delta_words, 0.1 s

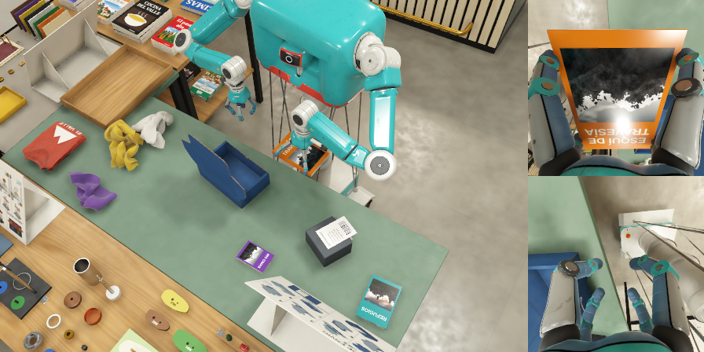R -198 1364 1242, 2 100 -6, 100 -2 -5, 53, tips 0 -33 123, 34 0 123, 0 33 123, -33 0 123. L 18 1364 1029, -8 100 2, 12 2 -99, 126, tips 0 89 112, 86 0 114, 0 -86 115, -90 0 112. Base. Camera 1501, -7 82 57, 100 8 0

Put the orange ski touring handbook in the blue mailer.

R left 1 down 1 near 2 tipaway 0 open 1t500500500i501500500m500500500r500500500 L left 1 near 2 tipaway 0t501480510i466503512m503529511r528503512 B520497547
